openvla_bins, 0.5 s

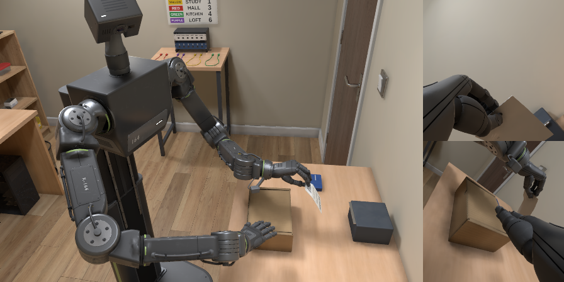R 116 313 999, 20 71 67, 59 -63 50, 25, tips 46 87 62, 22 121 81, 4 129 85, -15 122 82, -33 103 72. L 299 137 1088, 77 59 23, -61 59 53, 0, tips 13 -38 103, 17 -46 105, 4 -47 105, -10 -43 102, -23 -44 92. Base. Camera 912, -6 -84 -54

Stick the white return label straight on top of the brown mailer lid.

128 128 128 128 128 128 78 128 128 128 128 128 128 128 128 128 128 128 128 128 128 128 56 130 138 126 135 113 0 128 128 128 128 128 128 128 128 128 128 128 128 128 128 128 128 128 128
